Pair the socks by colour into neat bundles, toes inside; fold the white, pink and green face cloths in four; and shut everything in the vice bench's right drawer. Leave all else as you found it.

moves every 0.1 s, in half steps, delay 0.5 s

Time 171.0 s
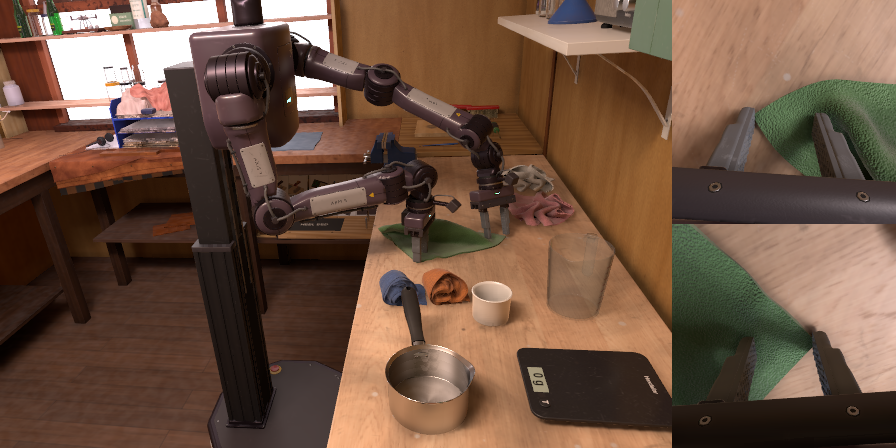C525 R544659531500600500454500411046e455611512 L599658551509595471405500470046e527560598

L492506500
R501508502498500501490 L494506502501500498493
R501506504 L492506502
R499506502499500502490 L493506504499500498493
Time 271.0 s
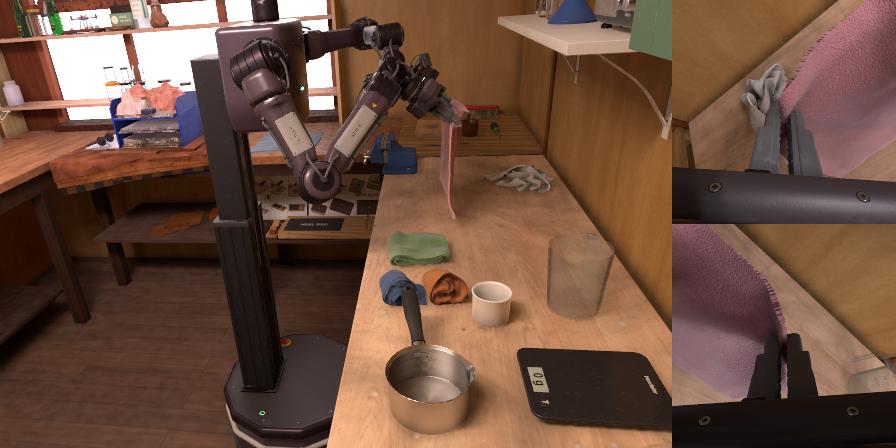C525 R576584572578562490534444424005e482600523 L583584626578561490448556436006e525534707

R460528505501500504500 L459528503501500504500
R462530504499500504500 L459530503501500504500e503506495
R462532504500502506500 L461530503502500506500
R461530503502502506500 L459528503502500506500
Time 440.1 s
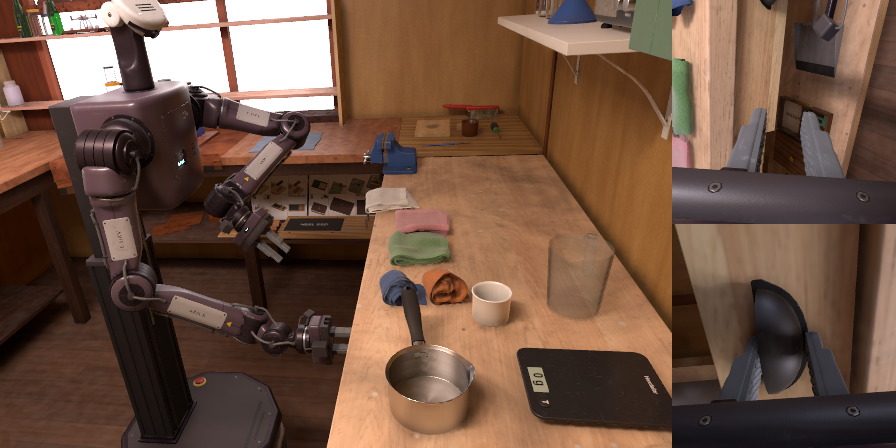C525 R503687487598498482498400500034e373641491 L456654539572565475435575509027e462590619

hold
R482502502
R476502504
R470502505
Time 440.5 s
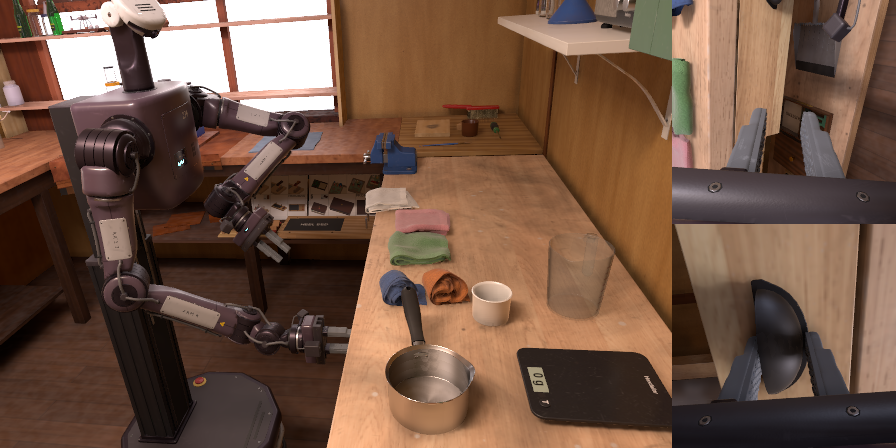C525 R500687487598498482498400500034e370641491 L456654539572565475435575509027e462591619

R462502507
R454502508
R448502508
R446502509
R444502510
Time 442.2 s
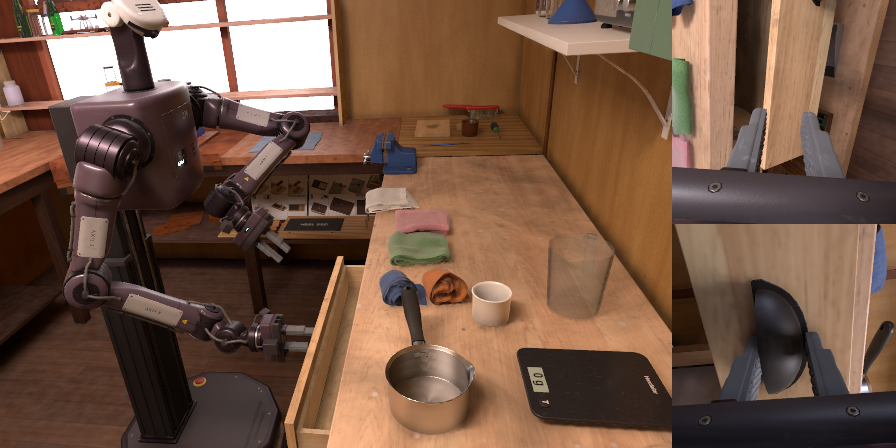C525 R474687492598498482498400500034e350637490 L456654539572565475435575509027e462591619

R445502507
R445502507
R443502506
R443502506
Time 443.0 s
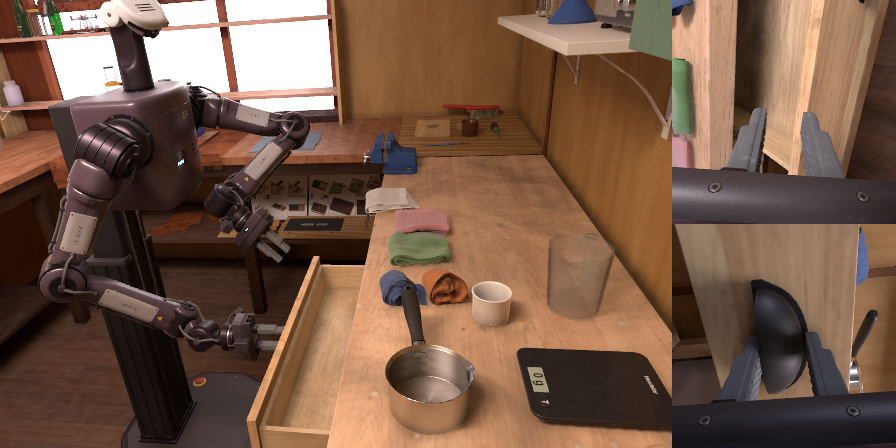C525 R456687495598498483498400500034e337631490 L456654539572565475435575509027e462591619

R473502501
hold
hold
hold
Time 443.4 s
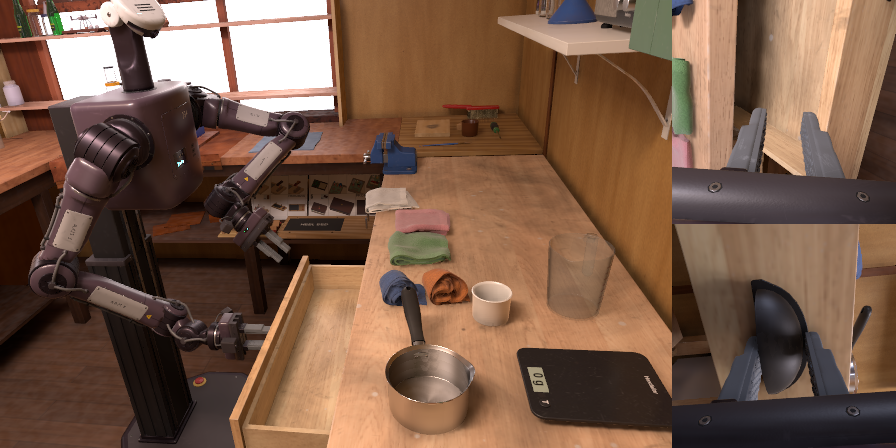C525 R448687497598498483498400500034e333628491 L456654539572565475435575509027e462591619

R480502499
R477502500
R473502501
R473500501
R473500501
R473500501
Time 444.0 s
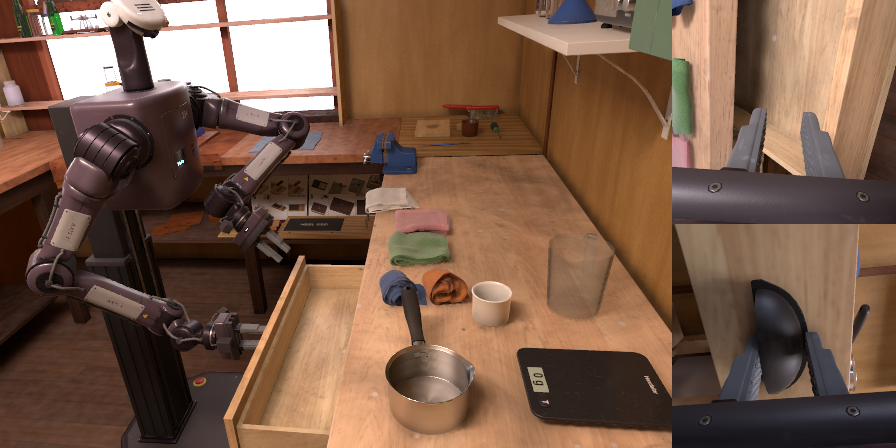C525 R447687497598498483498400500034e332627491 L456654539572565475435575509027e462591619

R473500501
R473500501
R473500501
R473500501
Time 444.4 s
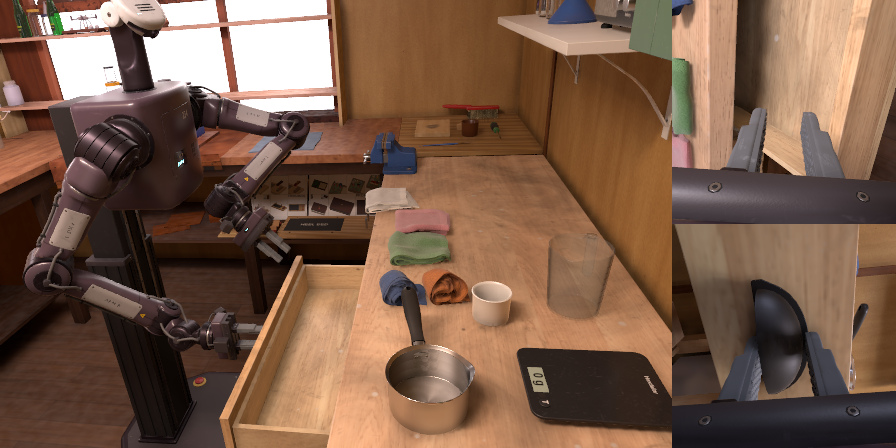C525 R444687497598498483498400500034e331627491 L456654539572565475435575509027e462591619

R473500501
R473500501
R473500501
R473500501
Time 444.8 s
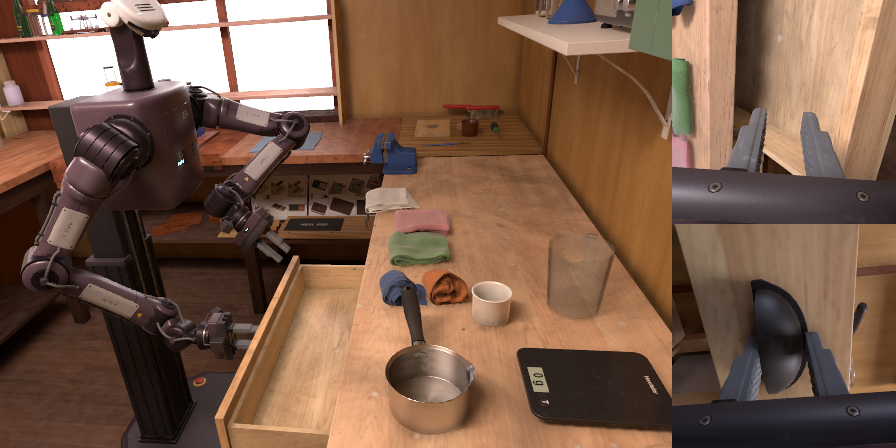C525 R442687498598498483498400500034e330626491 L456654539572565475435575509027e462591619

R473500501
R473500501
R473500501
R473500501
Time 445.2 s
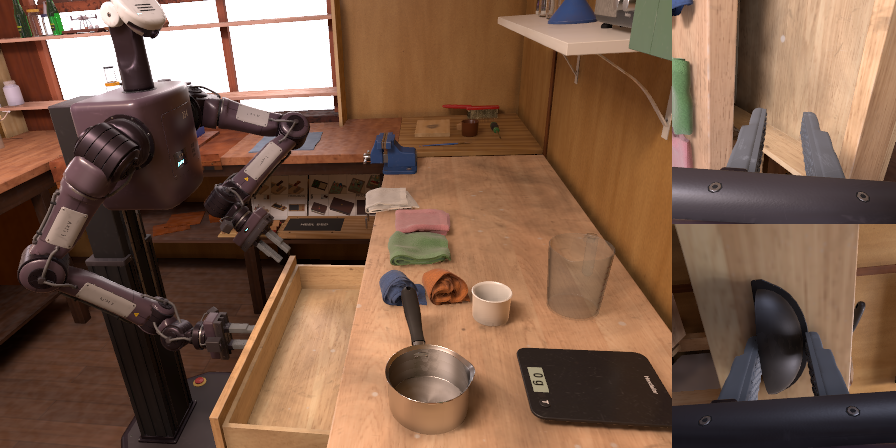C525 R440687498598498483498400500034e328625491 L456654539572565474435575509027e462591619

R473500501
R473500501
R472500499
R472500499
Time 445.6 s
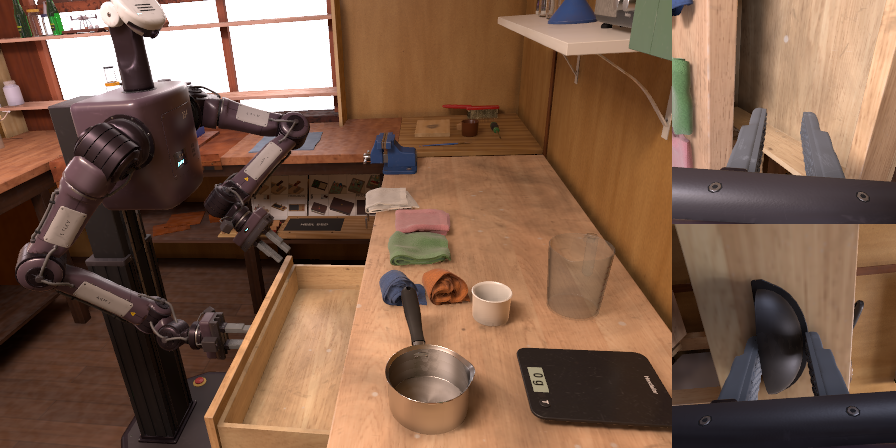C525 R437687499598498483498400500034e327624492 L456654539572565475435575509027e462591619

R472500499
R473500501
R473500501
R473500501
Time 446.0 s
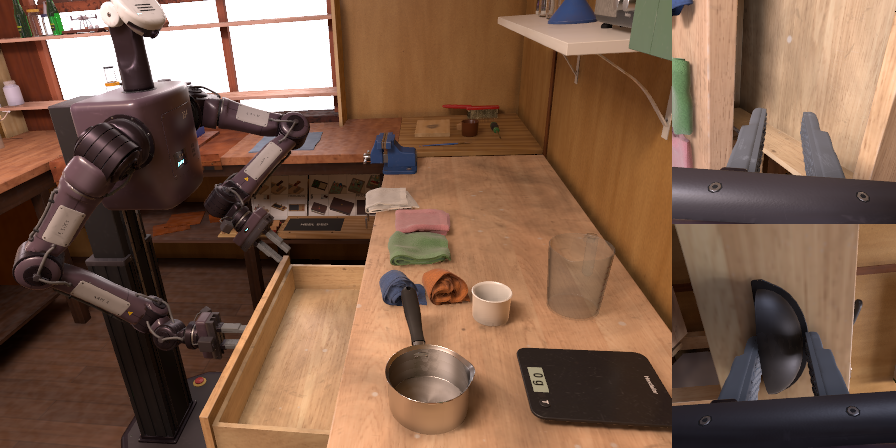C525 R435687499598498483498400500034e326623492 L456654539572565475435575509027e462591619

R472500499
R472500499
R472500499
R472500499
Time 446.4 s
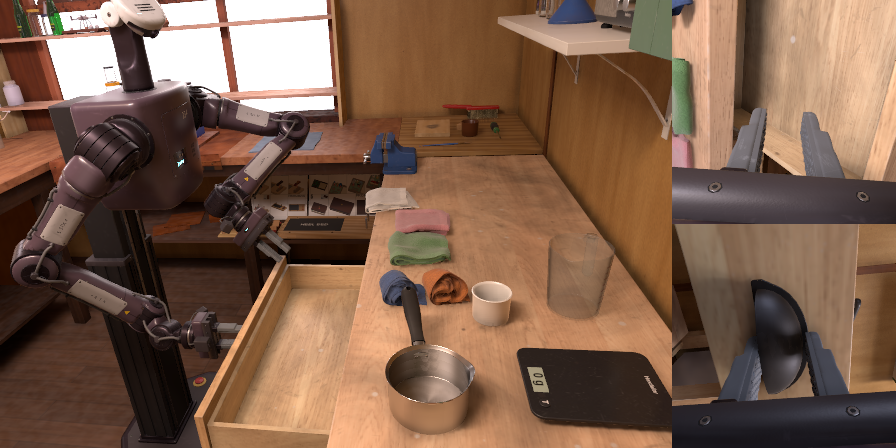C525 R432687500598498483498400500034e325622492 L456654539572565475435575509027e462591619

R472500499
R472500499
R472500499
R472500499
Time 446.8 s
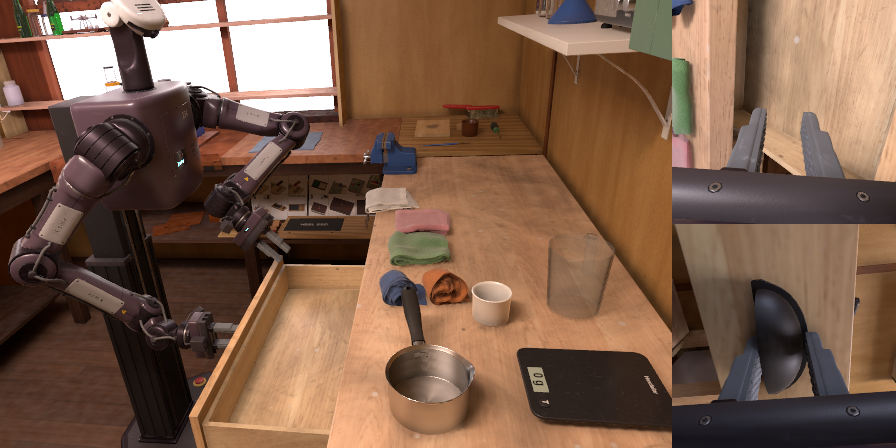C525 R430687500598498483498400500034e324621493 L456654539572565474435575509027e462591619

R474500499
R474500499
R472500499
R472500499
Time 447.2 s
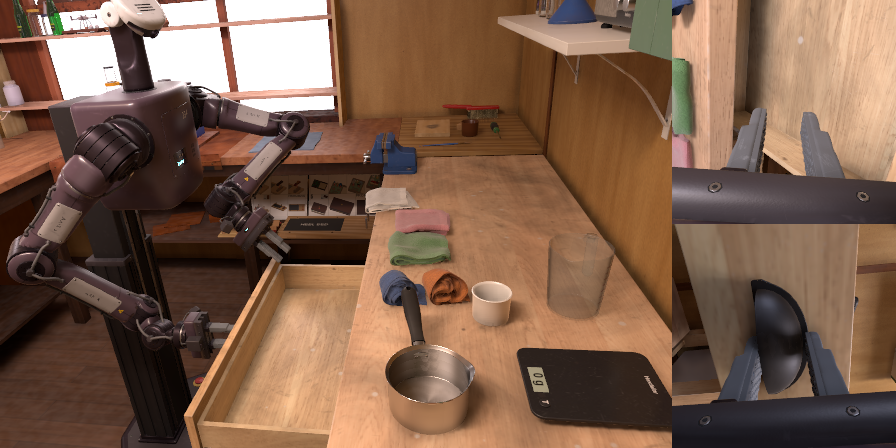C525 R427687500598498483498400500034e323620493 L456654539572565474435575509027e462591619

R472500499
R472500499
R472500499
R472500499
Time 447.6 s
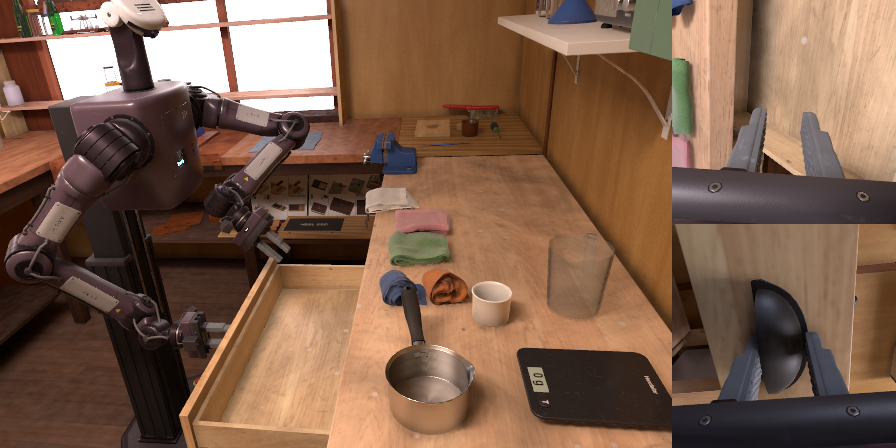C525 R425687501598498483498400500034e322619493 L456654539572565474435575509027e462591619

R477500500
R480500499
hold
hold
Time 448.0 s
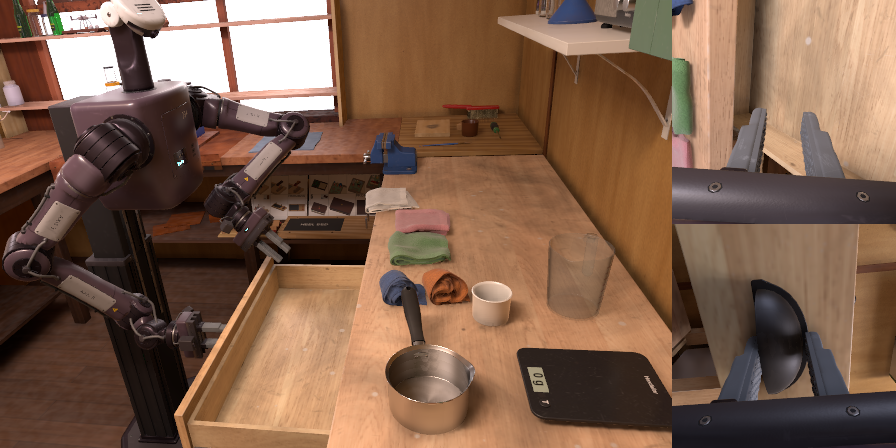C525 R422687501598498483498400500034e321618494 L456654539572565474435575509027e462591619

R498498501500500500500
hold
hold
hold
R500500500
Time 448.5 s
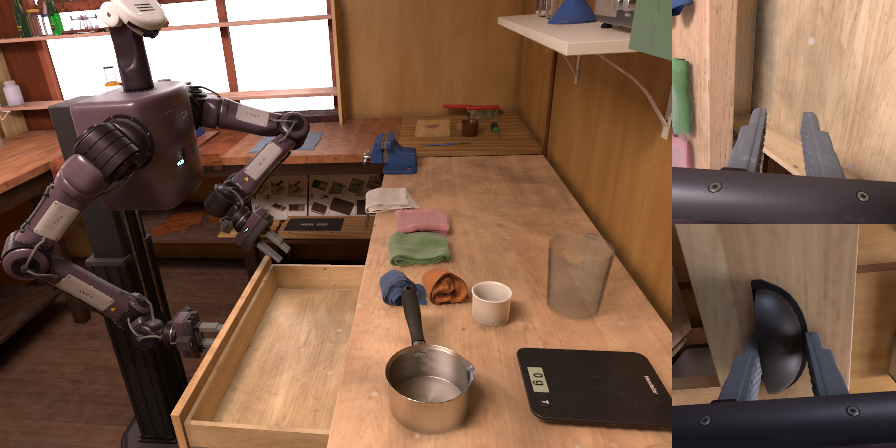C525 R421687502598498483498400500034e321618494 L456654539572565474435575509027e462591619

hold
hold
hold
hold
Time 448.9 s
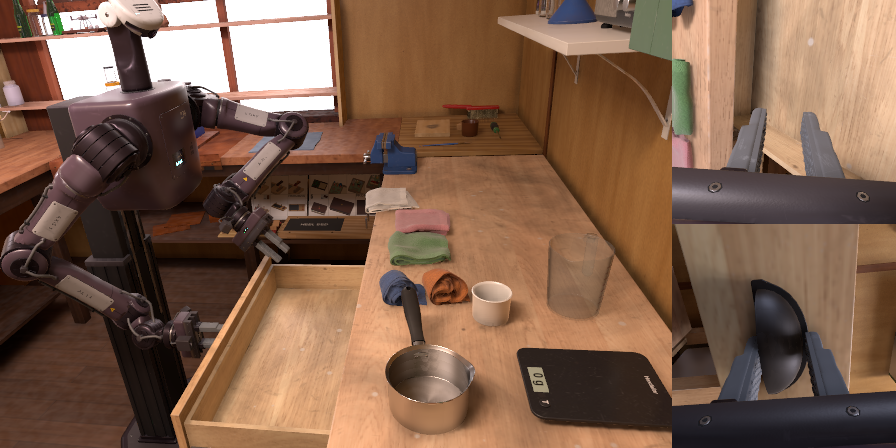C525 R421687502598498483498400500034e321618494 L455654538572565474435576509027e462591619

hold
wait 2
R500500500500500500510
R500500500500500500504
R498500501500500500516
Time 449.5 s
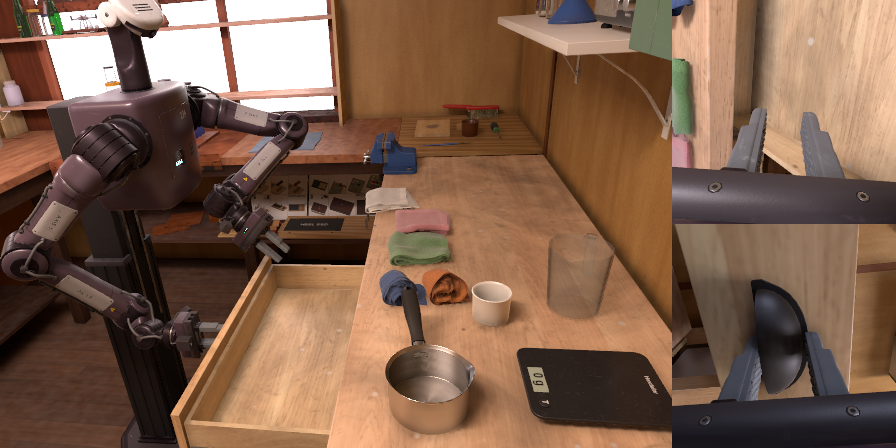C525 R421687502598498483498400500034e321618494 L456654539572565475435575509027e461591620

R494500500
R485500499
R487498498
R494498500
hold
R498500501500500500511
R494500502
R490498502501500502500
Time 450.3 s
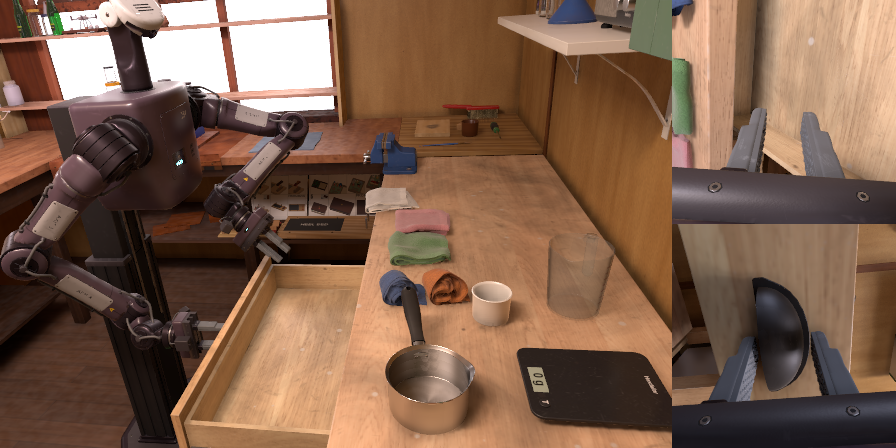C525 R419688501598498483498400500050e320617494 L456654539572565475435575509027e462591620

R482498502
R474498505
R470496507501500502500
R470496507
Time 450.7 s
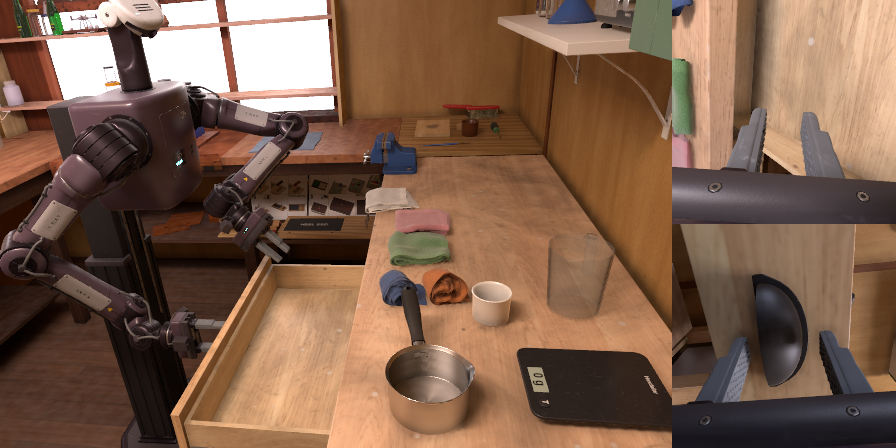C525 R419688501598498483498400500061e320617494 L456654539572565475435575509027e461591620

R476498504
R484498504
hold
hold
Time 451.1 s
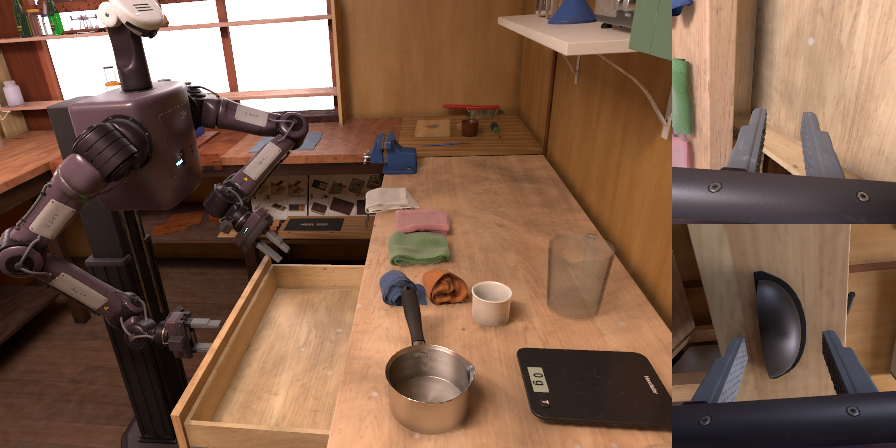C525 R416687502599499483499400500061e319616494 L456654539572565475435575509027e461591620

hold
R505488502500498500497 L502494506
R511474502498498501500 L508490510501500502500
R510452503499498504500 L515482518501500504500
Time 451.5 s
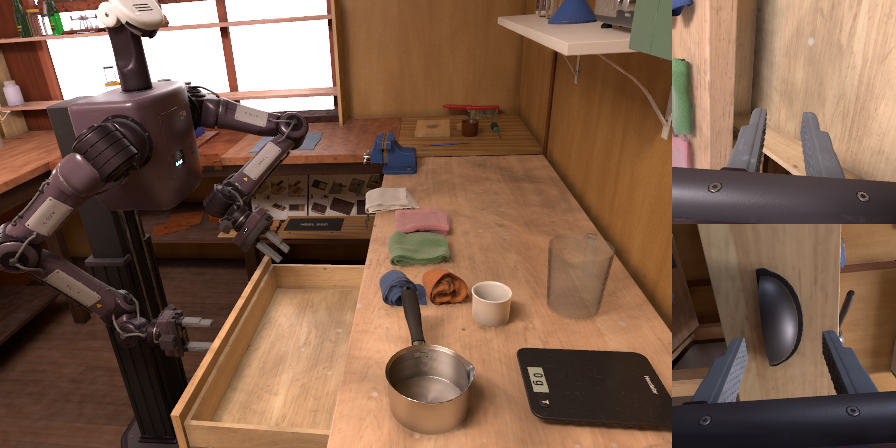C525 R411687503599500483500400500061e317613495 L455654539572565475435575509027e461591620

R503432503500498506483 L520474525500500506497
R503424503500498506500 L524470525500500506500
R511426502501498508490e496460429 L526472525502500506500
R528436501502496510500e516478415 L529474521502500506500
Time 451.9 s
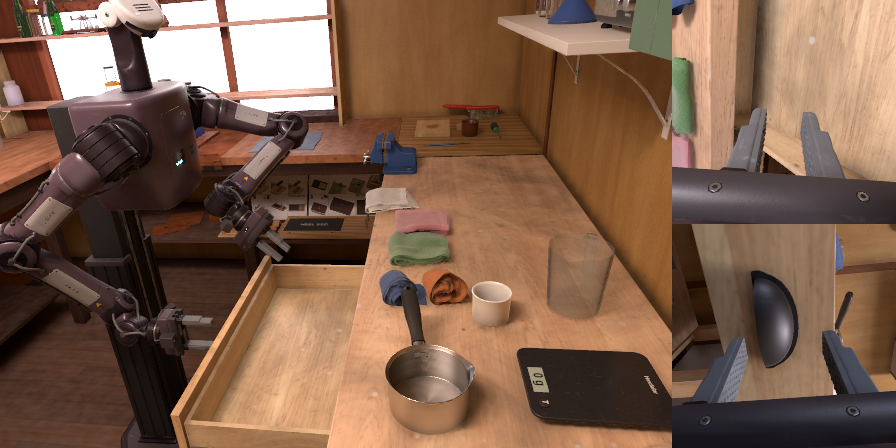C525 R412684503599501484501400500058e316612493 L457653539571565475435575509027e461592623

R544446499502496512495e531492416 L533476520500500506496
R558456500502496512500e542508427 L534478517500500506500
R565464504504496511497e548520440 L537480519501500504500
R570470504502496512500e554526449 L540486517501500504500
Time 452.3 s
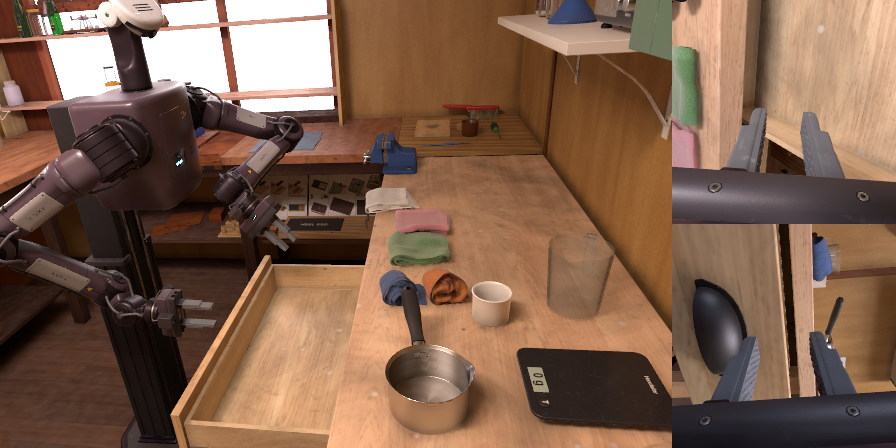C525 R414669503599507485507400500034e312602480 L462647545568569475431571510024e453600638

R570474504503496514497e548524461 L543490514500500506497
R569476507504496516500e536524481 L543492512500500506500
R567476510504498518496e528526494 L543494512502500506500
R568478511505498519500e529534504 L544494510501500504500
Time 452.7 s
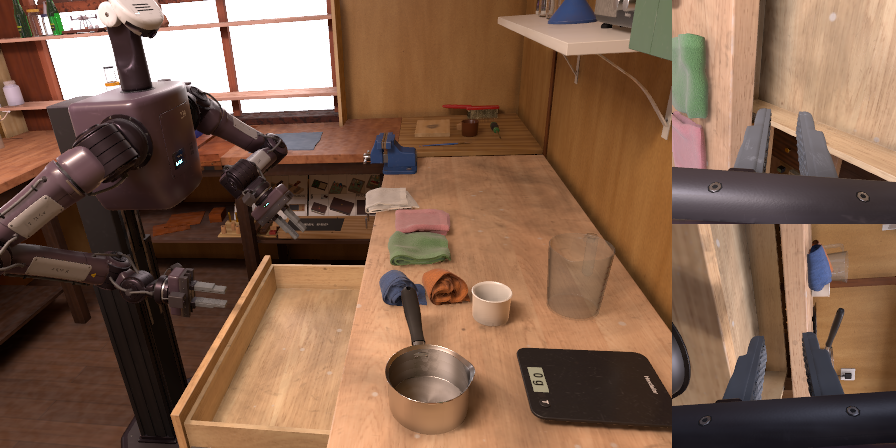C525 R424660503598516488515401498026e318602467 L468643548564573476427568511020e440612645

R569480515504496522500e532542512 L544494510501500504497
R568480518504496524500 L543494508502500506500
R566482518504496524496 L543494508500500506500
R567484520506496521500e563562526 L543496508499500504500
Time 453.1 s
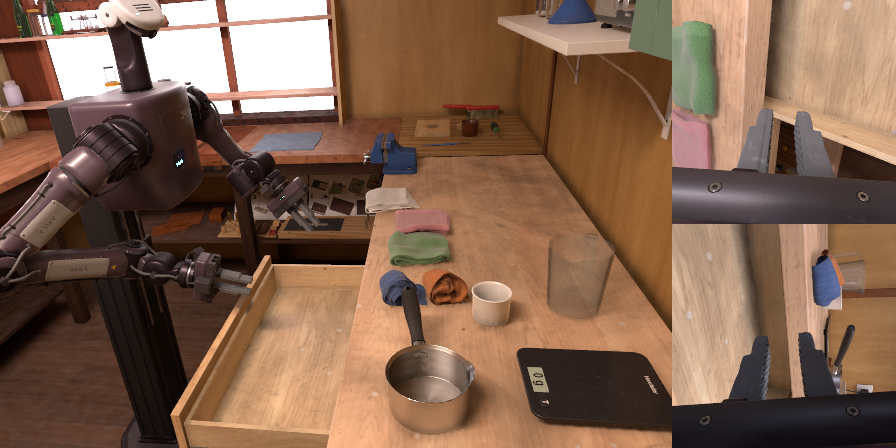C525 R440654504596527491527404496019e328607458 L478641551560577476424563512017e422629641

R568484522506498521500e585560518 L542496504501502504500
R566484523504498522500e594556523 L544496503501502504500
R566484523504498522500 L544496503499500504496
R565484525506498521500 L541498502500500506500
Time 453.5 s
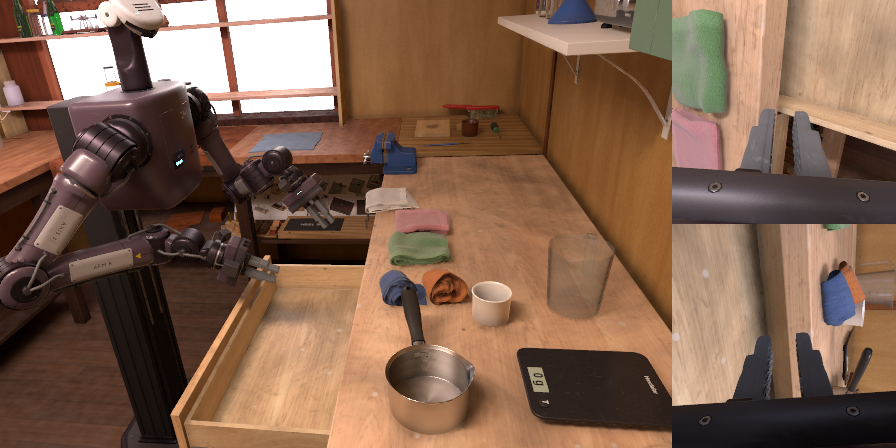C525 R456650508590543495543410493015e335617461 L488640553556580477421560513014e414636629

R563484528506498521497 L541496502501500504495
R564484530505498519500 L543496501501500504500
R566484529505498519500 L542498499499500504500
R565488527505500519496 L542500499499500504500
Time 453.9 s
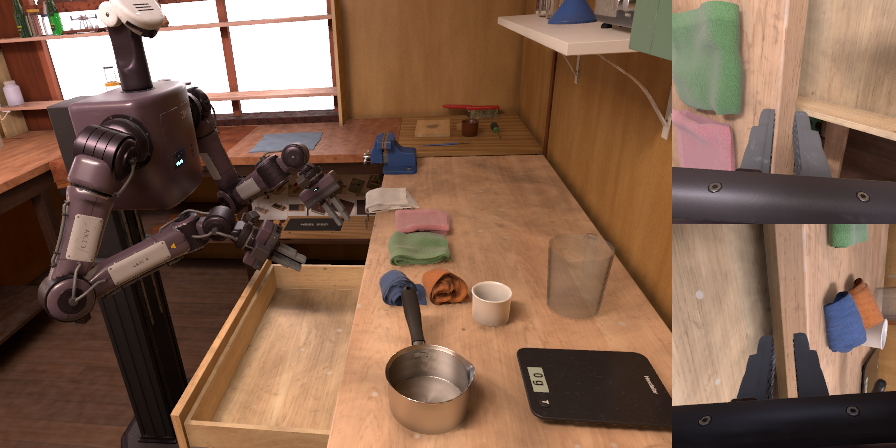C525 R472646512582557498557418492015e352630467 L498640554553582477418556514014e413638616

R565490525504500518500 L542502499501498504500
R566492525504500516500 L542504498501500504500
R568496522504500516500 L542504498501500504503
R569500520502500516500 L542506498501500504503
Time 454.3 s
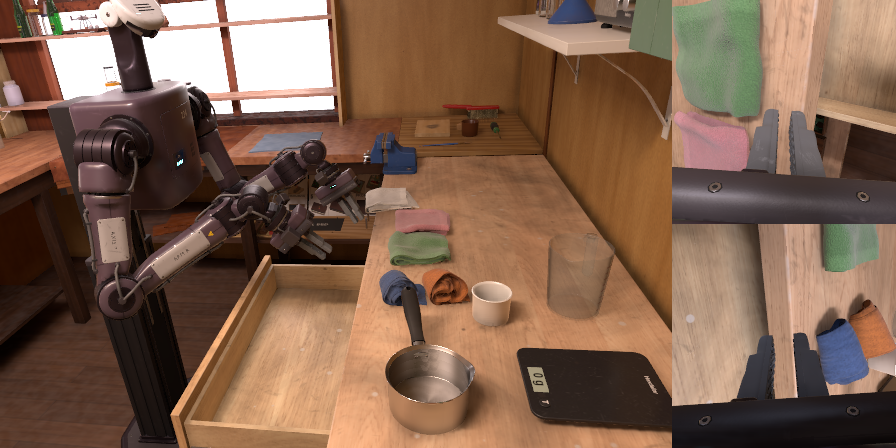C525 R489643519570571502571430489012e377640482 L509640554548585477416552514009e417636604

R564502517503498514503 L540508498501500504503
R538500510 L523504498501500502503
R508498504501500502500 L504498501500500500495
R496496499500502500497 Le496504501
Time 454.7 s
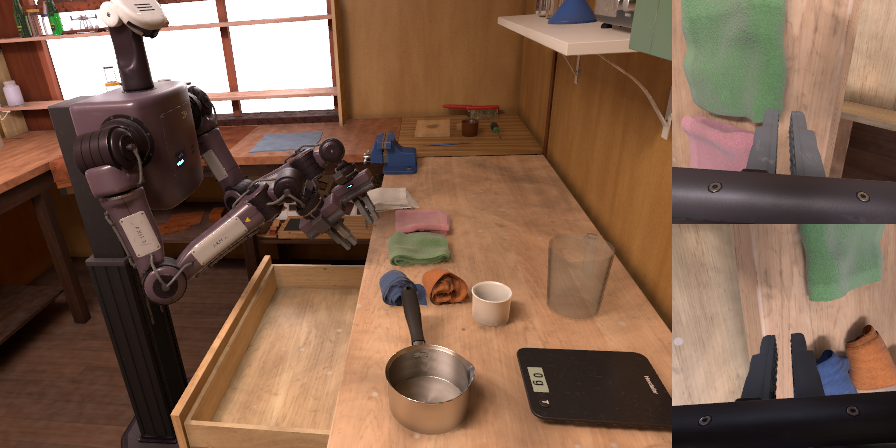C525 R502642523561579504578439487011e392639492 L518641553546586478414549515009e421634599

R496498499499500498493
R518504502499500503500 L508504499
R550508508501500508490 L528508496499500503495
R571512513502500512500 L541512496499500504500
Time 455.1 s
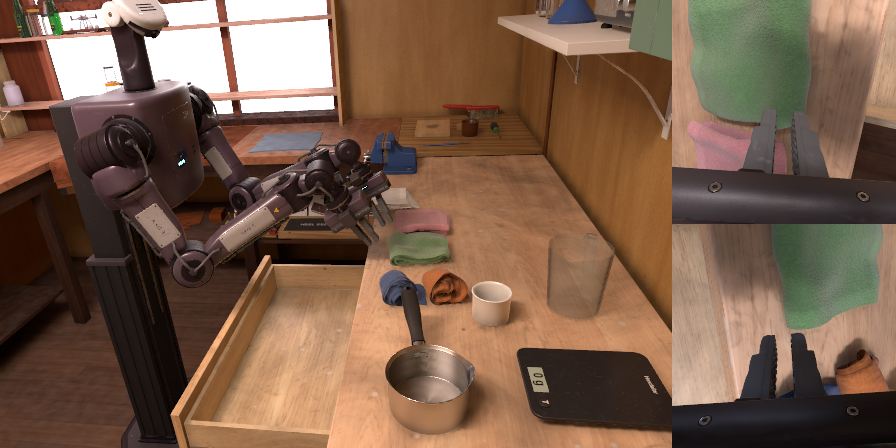C525 R514642526554584506584447487014e405635502 L526643553543588479413547515012e426630593

R573516514502500512500 L544514497501500504500
R555512512502500510500 L533508497
R532506507 L518502498500498500500
R513500502501500502500 L506498500
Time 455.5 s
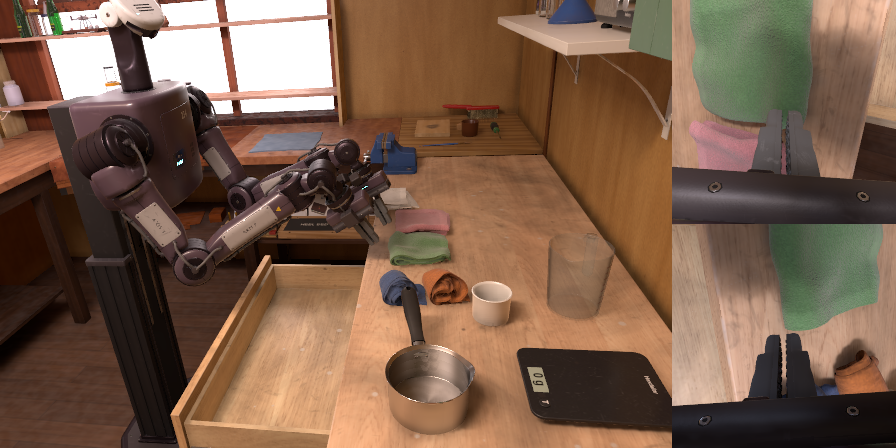C525 R519643527552585505585449487000e411633505 L528643552543588478413546515000e427630592

R502498499 L500498500500500500500
hold
hold
hold
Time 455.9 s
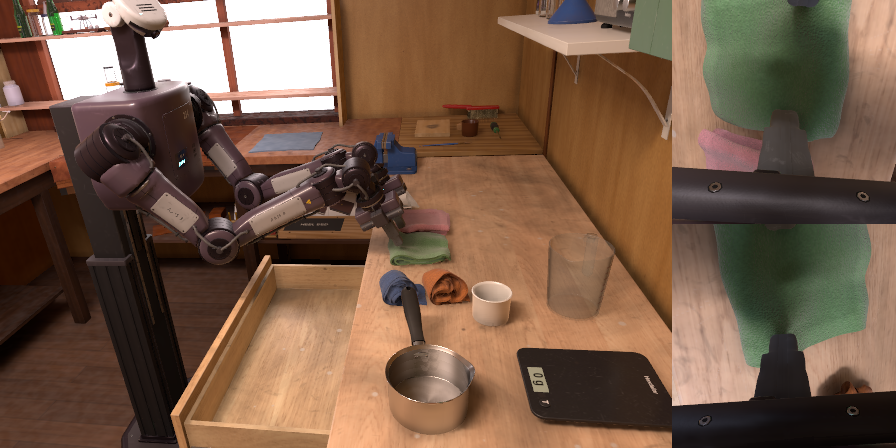C525 R531646529545589507589456486000e421626510 L536646552541589479412544515000e431626589

R499502498 L500502500
R501504497 L500504500e503498503
R504510499 L504510499
R508514497501502497500 L506516500
R509516497 L508518497
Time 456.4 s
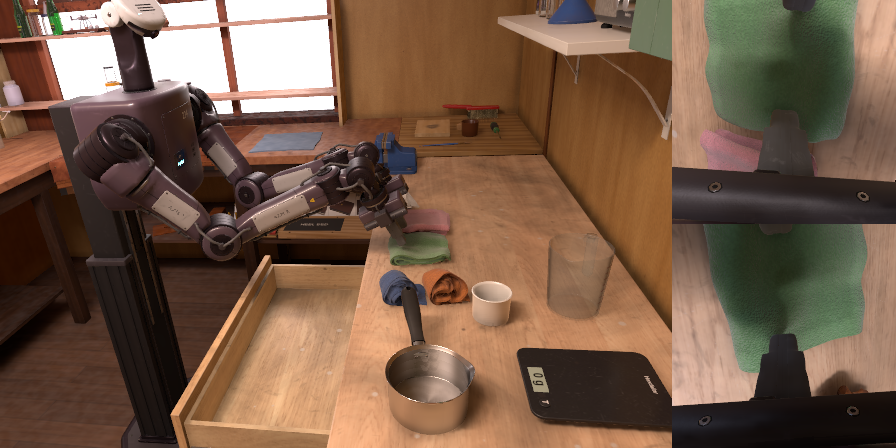C525 R532646529545589507589457486000e423624511 L536646552541589479411544515000e433625589

R508516497 L508516497
R506510498 L504512499
R503506497 L502506499
hold
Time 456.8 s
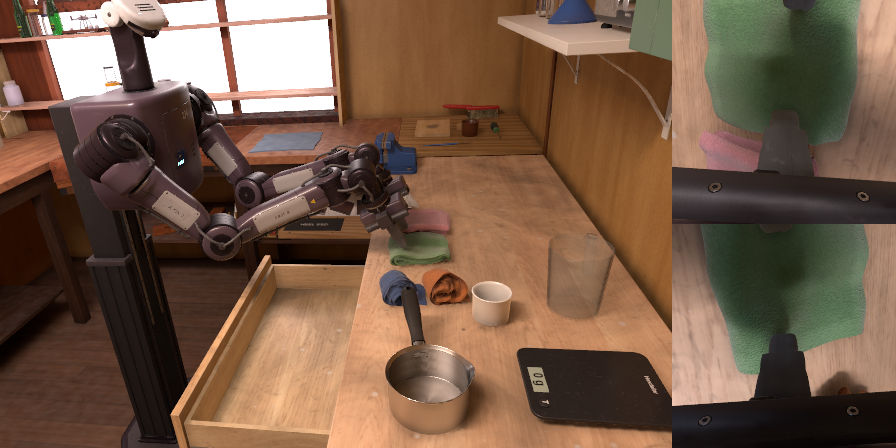C525 R534648529545589507589456486000e423624512 L537648551541589479411544515000e433625589

L498498501
hold
hold
hold
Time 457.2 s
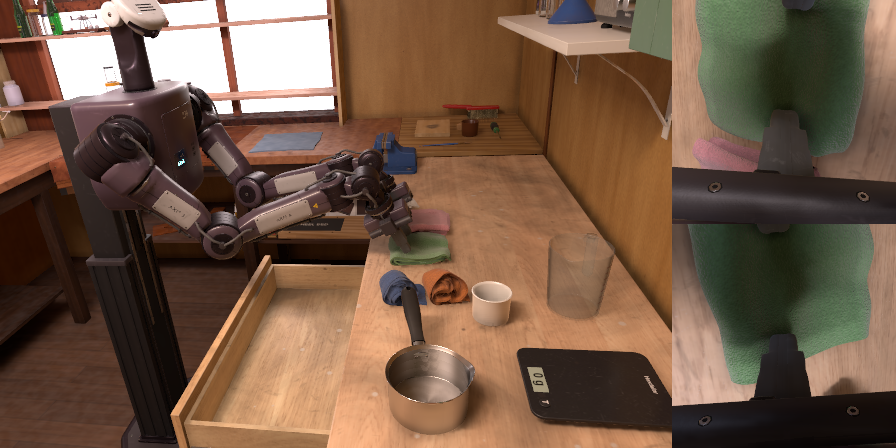C525 R536652528545589507589456485000e423623512 L539652551541589479411544515000e433624588

hold
R496498499
hold
hold
R497498499
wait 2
R498500501 L498500501
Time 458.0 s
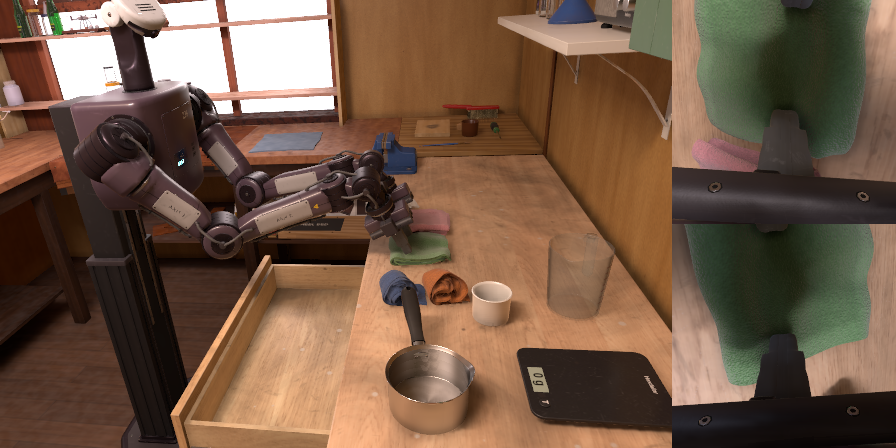C525 R536652528545589507589456485000e423623512 L540652551541589479411544515000e433624588

R500502500 L499502498
R500504500 L499504498
R500504500 L502504499
R501504502 L500504500
L499504498
L499504498
R499498498 L500504500
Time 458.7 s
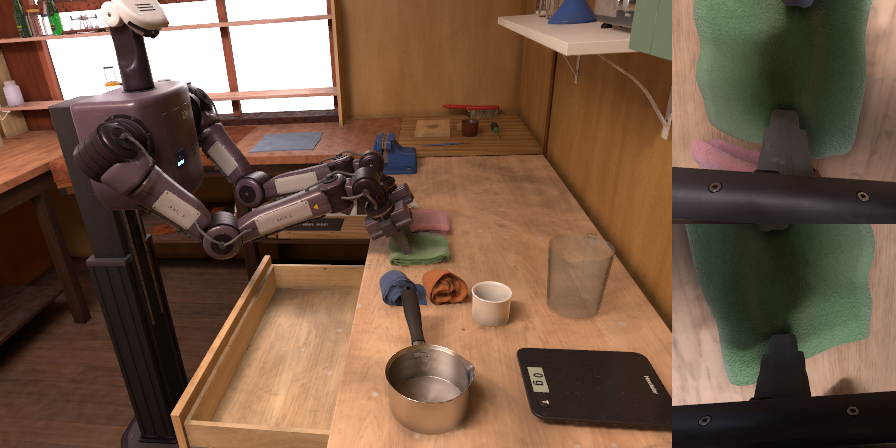C525 R536653528545589507589456485000e423623512 L540652551541589479411544515000e433624588

R499500498 L500504500
R500504500 L500504500
R496504501 L496504499
R492504501 L492504501
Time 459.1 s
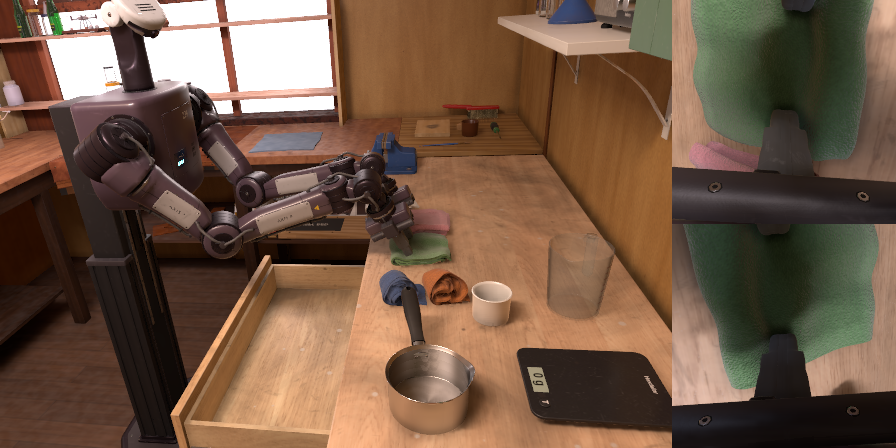C525 R536654528545589507589456485000e423623513 L540654550541589479411544515000e433624588

R486504503 L485504501
R480504503 L482504502
R478504504 L478504504
R478506504 L475508503
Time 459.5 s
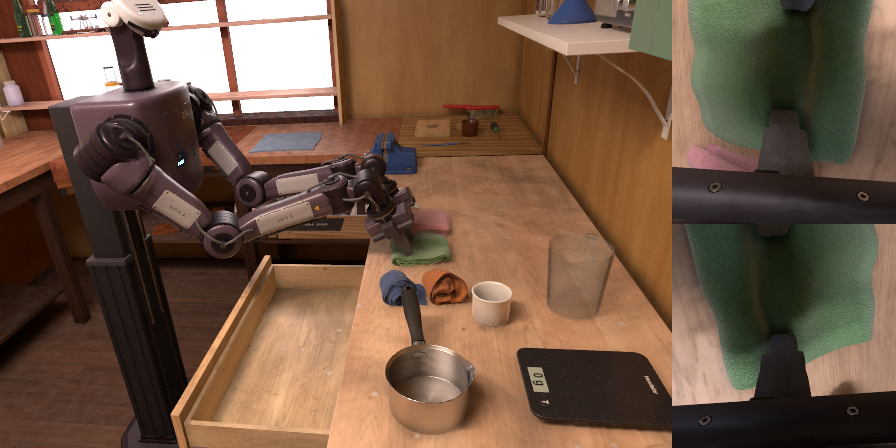C525 R537654528545589507588456485000e423623513 L541655550541589479411544515000e433624588

R476508504 L475508503
R476508504 L474510503
R474510505 L474512503
R474510505 L474514503
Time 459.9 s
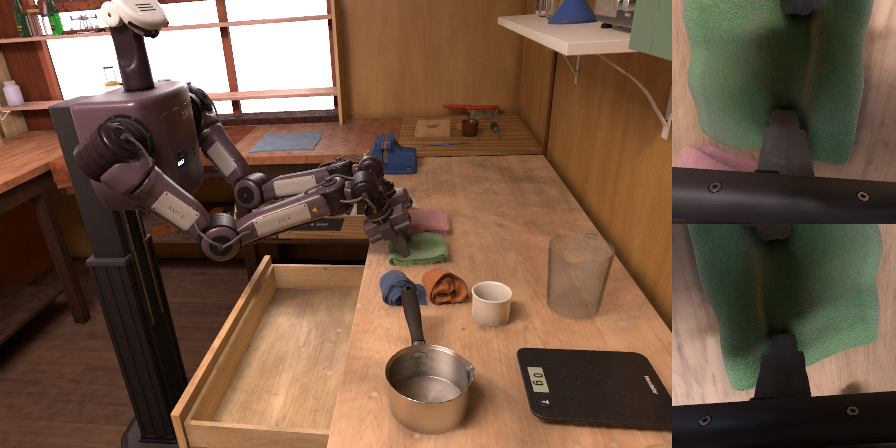C525 R534655529546589507588456485000e421625512 L538656551541589479412544515000e430626589

R476512504 L473516501
R476514504 L470518500
R500502500500500500500 L500500500500500500500
hold
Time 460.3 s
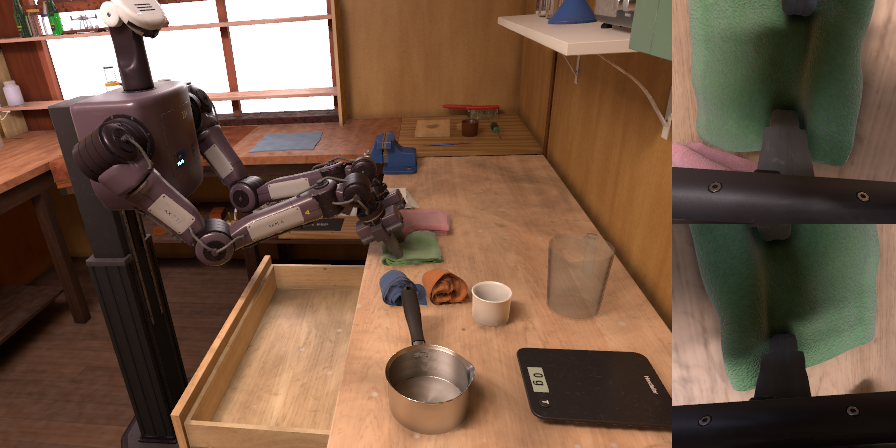C525 R529656530546588507588455485000e417628512 L533656551542588479412545515000e427629590

hold
hold
R498502501
hold
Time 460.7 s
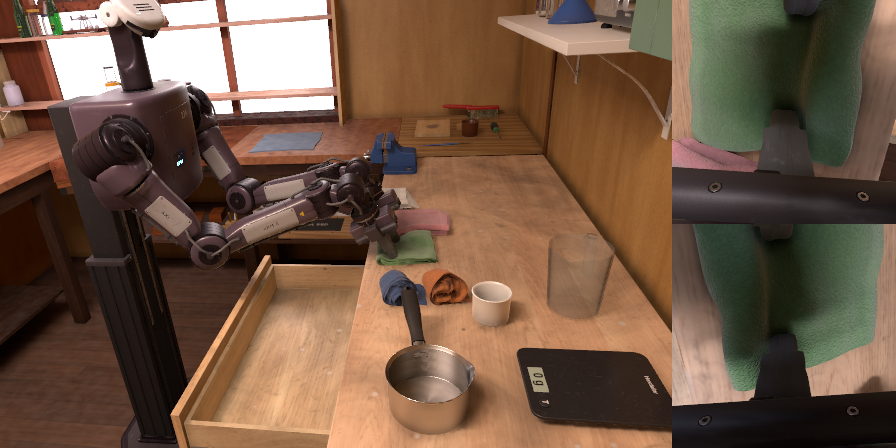C525 R527656530546588507588455485000e416629511 L532656552542588479412545515000e425630591

R496504499 L496504501
R490504502 L490504502
R498498501500500500500 L498498501
hold
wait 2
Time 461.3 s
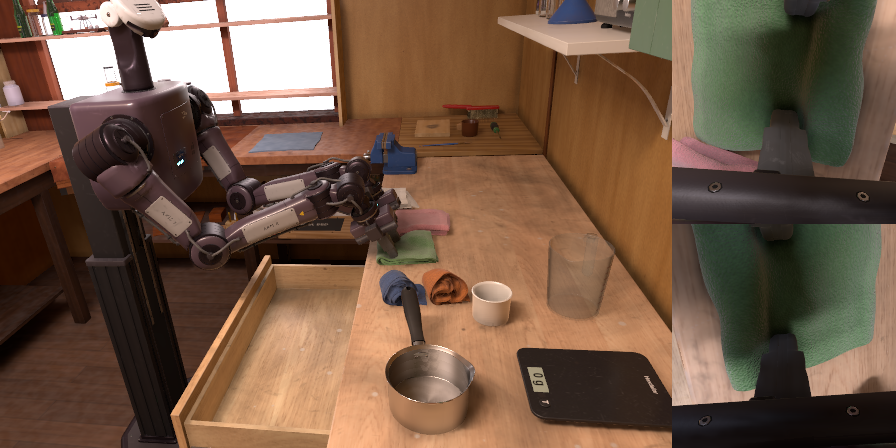C525 R527655530547588507588455485000e415629511 L532656552542588479412546515000e425630591

hold
hold
hold
hold
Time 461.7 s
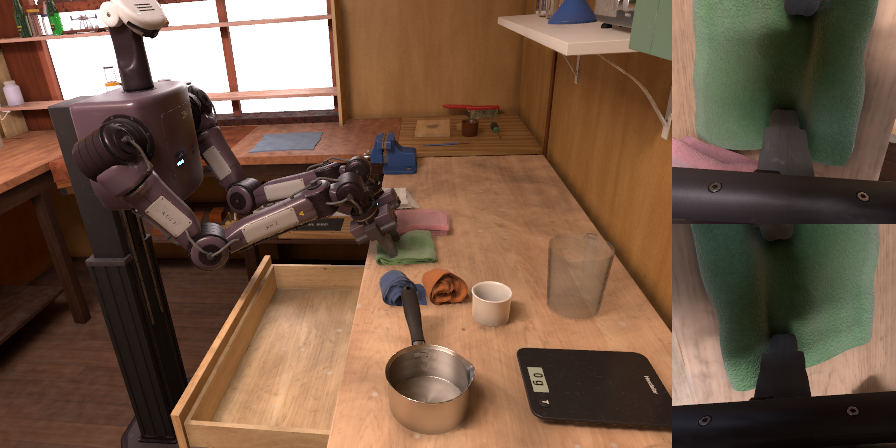C525 R527655530547588507588455485000e415629511 L532656552542588479412545515000e425630591

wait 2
B498500500
B489500500
B475501500
B465501500
B465501500
B475501500
R506506498
hold
